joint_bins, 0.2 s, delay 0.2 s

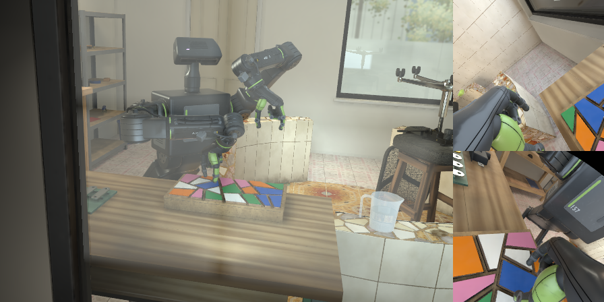R joints 96 32 -90 95 130 -106 -109, 367 -128 78, 0 0 -100, -100 5 0, 30, tips 15 14 124, 15 76 126, 7 44 67, -10 41 60, -22 40 54. L joints 141 18 -107 105 104 -100 117, 416 80 244, 1 1 -100, -74 -67 -1, 40, tips 15 -9 124, 15 -84 125, 6 -43 74, -10 -40 66, -21 -40 59. Torso joints 322. Base. Camera 1501 -879 559, -78 56 -28, 57 82 5

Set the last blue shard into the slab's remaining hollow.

128 128 128 128 128 128 128 78 128 128 128 128 128 128 128 128 129 128 128 129 128 128 129 128 128 128 128 128 128 128 108 128 128 128 128 128 128 128 128 128 128 128 128 128 128 128 128 128 128 128
